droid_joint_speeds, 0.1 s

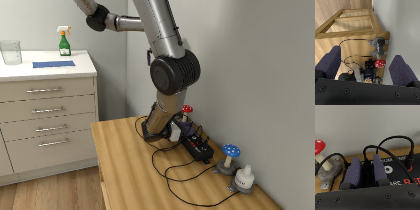R joints 8 33 -83 64 -65 -82 -34, 324 -346 901, 91 -39 -13, -39 -92 0, 24. L joints 42 10 -70 87 44 -89 119, 445 -37 1091, 1 -8 -100, 79 -61 6, 94. Torso joints 760. Base. Camera -323 -729 1375, 67 59 -45, 69 -72 8

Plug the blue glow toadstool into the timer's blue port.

[-0.08, 0.03, -0.01, 0.14, -0.02, -0.11, -0.06, 0.75, 0.00, 0.00, 0.00, 0.01, 0.00, 0.00, 0.00, 0.00, -0.001, 0.000, 0.000, 0.00]
